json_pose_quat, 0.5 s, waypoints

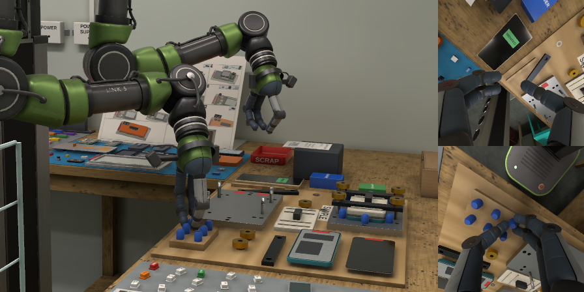R 321 -67 35, 0 -1 -100, -60 80 -1, 5, tips 0 -12 146, 12 13 147, -12 9 147. L 366 341 129, 0 0 -100, 68 -73 0, 28, tips 0 23 129, 12 -22 130, -12 -22 130. Base. Camera 669 -1224 411, -25 95 -20, 97 26 3
{"right": {"position": [0.321, -0.067, 0.035], "rotation": [0.001, -0.318, 0.948, -0.004], "gripper": 0.005, "thumb": [0.000, -0.012, 0.146], "index": [0.012, 0.013, 0.147], "middle": [-0.012, 0.009, 0.147]}, "left": {"position": [0.366, 0.341, 0.129], "rotation": [0.001, 0.931, 0.366, 0.000], "gripper": 0.028, "thumb": [0.000, 0.023, 0.129], "index": [0.012, -0.022, 0.130], "middle": [-0.012, -0.022, 0.130]}, "base": [0.000, 0.000, 0.000]}

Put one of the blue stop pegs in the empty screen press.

{"right": {"position": [0.330, -0.052, 0.054], "rotation": [0.000, -0.318, 0.948, -0.003], "gripper": 0.000, "thumb": [0.000, -0.006, 0.144], "index": [0.012, 0.009, 0.146], "middle": [-0.012, 0.007, 0.145]}, "left": {"gripper": 0.029, "index": [0.012, -0.023, 0.131], "middle": [-0.012, -0.023, 0.131]}}
